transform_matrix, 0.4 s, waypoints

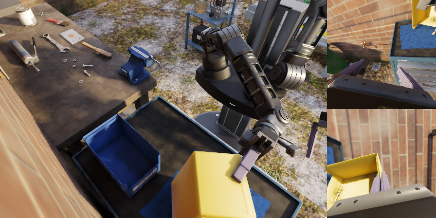R 656 303 1201, 99 8 14, -15 16 98, 3. L 343 476 1081, 70 35 -62, 6 -90 -43, 110. Camera 899 321 1677, -43 -47 -77, -72 70 -2
right matrix: -0.060 -0.153 0.986 0.656 0.984 0.158 0.084 0.303 -0.168 0.976 0.141 1.201; gripper: 0.003
left matrix: 0.709 0.065 0.702 0.343 -0.265 -0.898 0.350 0.476 0.654 -0.435 -0.620 1.081; gripper: 0.110

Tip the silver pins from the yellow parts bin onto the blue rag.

right matrix: -0.042 -0.240 0.970 0.640 0.968 0.230 0.099 0.319 -0.247 0.943 0.223 1.198; gripper: 0.000
left matrix: 0.709 0.065 0.702 0.343 -0.265 -0.898 0.350 0.476 0.654 -0.434 -0.620 1.081
